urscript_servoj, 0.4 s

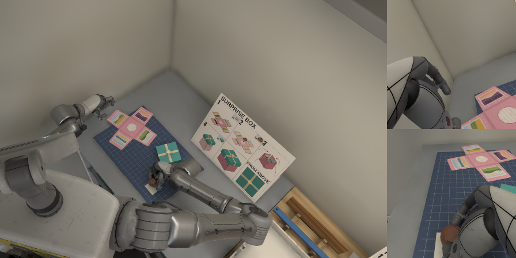R joints 24 58 -69 120 60 -36 32, 386 -144 36, -48 31 -82, 75 64 -19, 19, tips 15 25 122, 18 74 122, 7 47 77, -11 44 69. L joints 10 26 -29 105 22 -33 18, 637 139 116, 35 -36 -86, -82 33 -47, 27, tips 15 -21 122, 17 -80 124, 7 -47 81, -11 -44 71. Torso joints 879. Base. Camera -110 -305 1393, 51 3 -86, 23 -97 10
servoj([0.4270, 1.0152, -1.2006, 2.0883, 1.0438, -0.6241, 0.5537]) # right
rq_move(207) # right
set_thumb([0.015, 0.025, 0.122]) # right
set_index([0.018, 0.074, 0.122]) # right
set_middle([0.007, 0.047, 0.077]) # right
set_ring([-0.011, 0.044, 0.069]) # right
servoj([0.1793, 0.4597, -0.5106, 1.8286, 0.3829, -0.5831, 0.3225]) # left
rq_move(190) # left
set_thumb([0.015, -0.021, 0.122]) # left
set_index([0.017, -0.080, 0.124]) # left
set_middle([0.007, -0.047, 0.081]) # left
set_ring([-0.011, -0.044, 0.071]) # left
set_torso([0.879])
set_base([0.000, 0.000, 0.0000])

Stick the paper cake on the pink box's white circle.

servoj([0.5724, 0.8968, -1.1740, 2.0029, 1.1102, -0.7174, 0.6145]) # right
rq_move(246) # right
set_thumb([0.016, 0.034, 0.120]) # right
set_index([0.019, 0.068, 0.121]) # right
set_middle([0.007, 0.047, 0.072]) # right
set_ring([-0.011, 0.044, 0.064]) # right
rq_move(189) # left
set_index([0.016, -0.080, 0.124]) # left
set_ring([-0.011, -0.043, 0.071]) # left
